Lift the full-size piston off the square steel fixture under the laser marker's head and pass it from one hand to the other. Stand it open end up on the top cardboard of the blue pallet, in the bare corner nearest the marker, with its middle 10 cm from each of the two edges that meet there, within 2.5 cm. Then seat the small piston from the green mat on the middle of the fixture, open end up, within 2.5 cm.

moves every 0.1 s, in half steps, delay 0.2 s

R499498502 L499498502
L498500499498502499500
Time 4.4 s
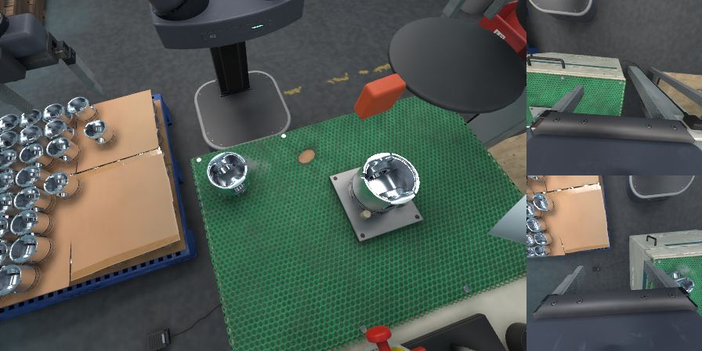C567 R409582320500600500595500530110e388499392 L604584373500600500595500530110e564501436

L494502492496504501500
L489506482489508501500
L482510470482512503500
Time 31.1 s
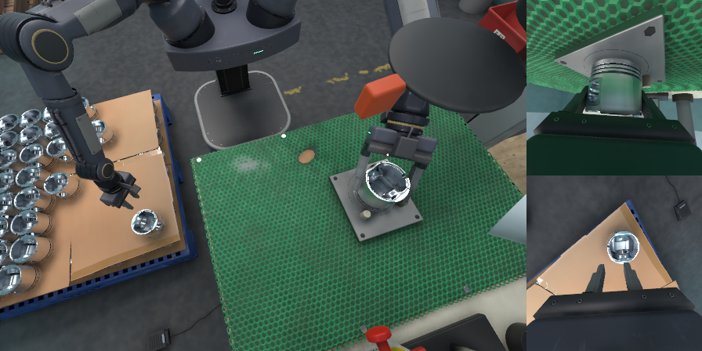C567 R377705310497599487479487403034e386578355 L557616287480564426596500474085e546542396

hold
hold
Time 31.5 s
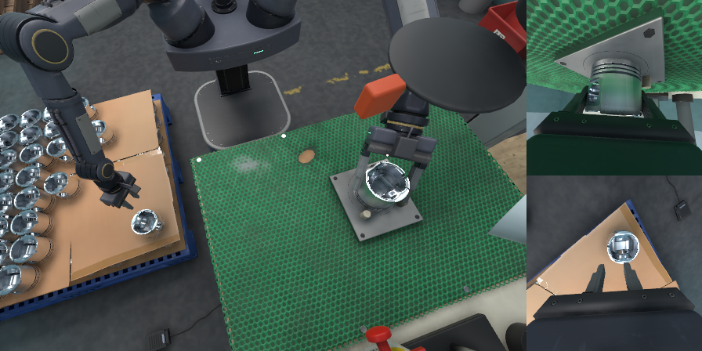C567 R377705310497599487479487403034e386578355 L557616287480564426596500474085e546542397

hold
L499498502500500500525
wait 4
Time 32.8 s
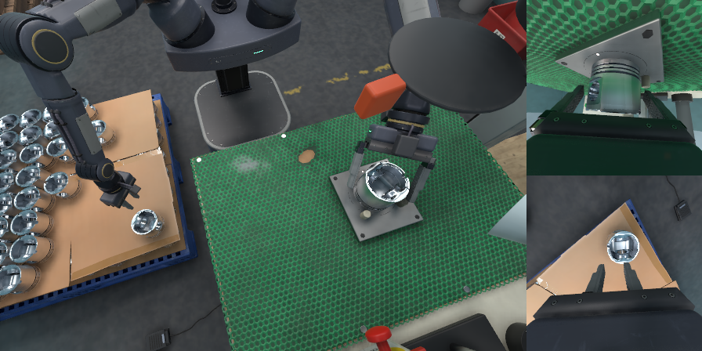C567 R377705310497599487479487403034e386578355 L557615289480564426596500474110e547540399

L518462566
L521458571
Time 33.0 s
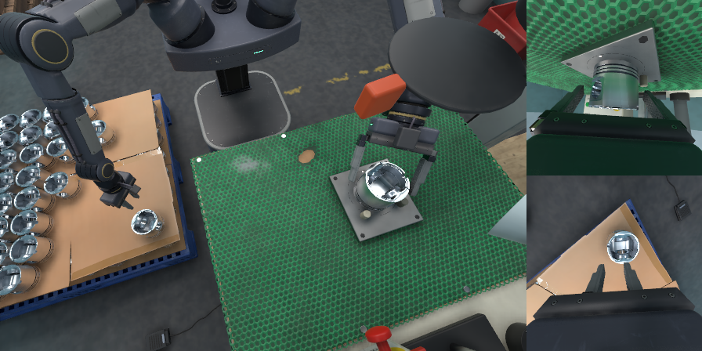C567 R377705310497599487479487403034e386578355 L558613293480564426596500474110e549535403

L522456573
L519456568
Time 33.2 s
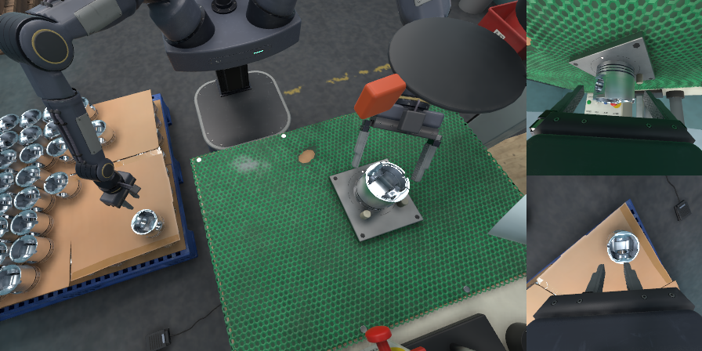C567 R377705310497599487479487403034e386578355 L560609300480564426597500474110e550530410

L516462559
L511474541
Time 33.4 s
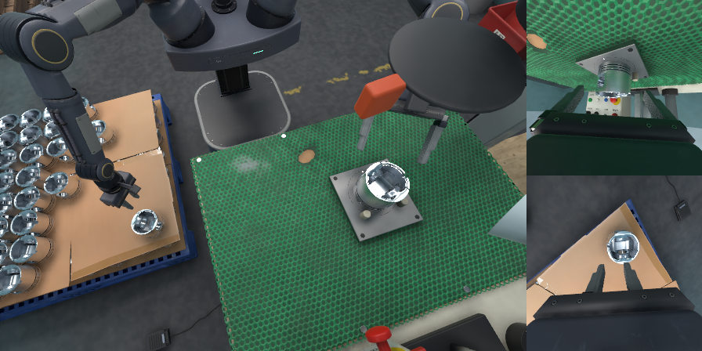C567 R377705310497599487479487403034e386578355 L562604308480564426597500474110e551525417

L507484525
L502492513
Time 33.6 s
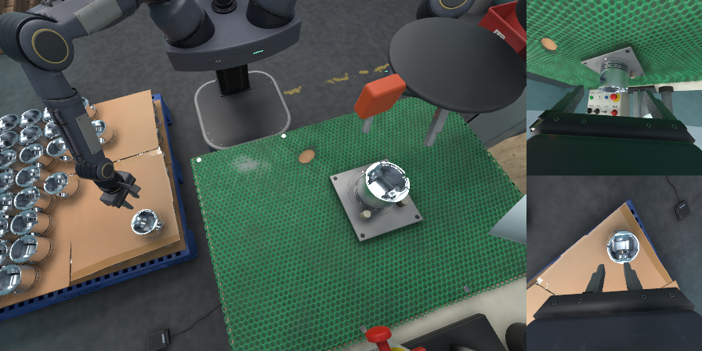C567 R377705310497599487479487403034e386578355 L564600314480564426597500474110e551522421

L503496505
hold
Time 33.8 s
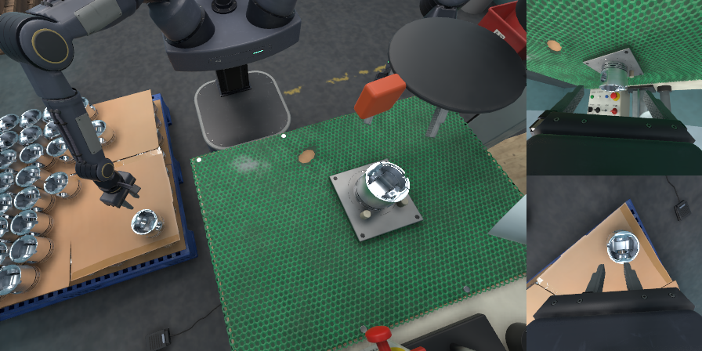C567 R377705310497599487479487403034e386578355 L564599316480564426596500474110e551522423

hold
hold
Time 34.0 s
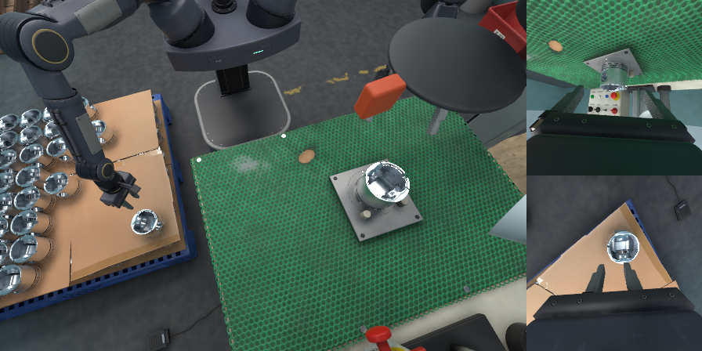C567 R377705310497599487479487403034e386578355 L565599316480564426596500474110e551522423

hold
L499498502
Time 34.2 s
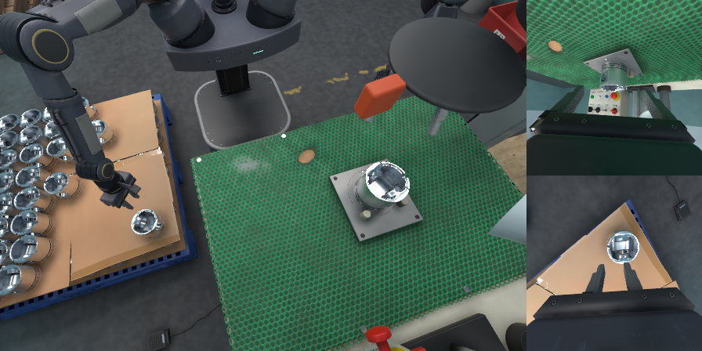C567 R377705310497599487479487403034e386578355 L565599316480564426596500474110e551522423

hold
hold
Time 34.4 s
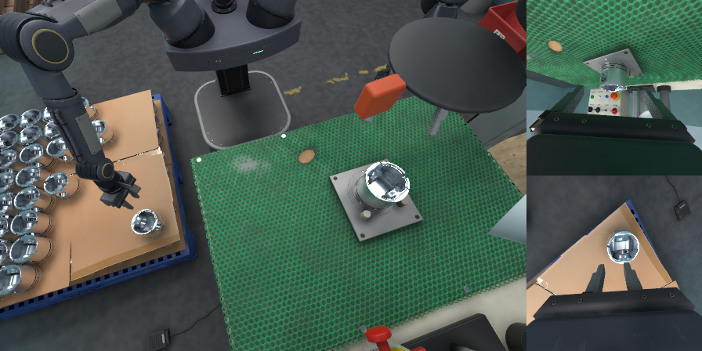C567 R377705310497599487479487403034e386578355 L565599316480564426596500474110e551522423

hold
hold
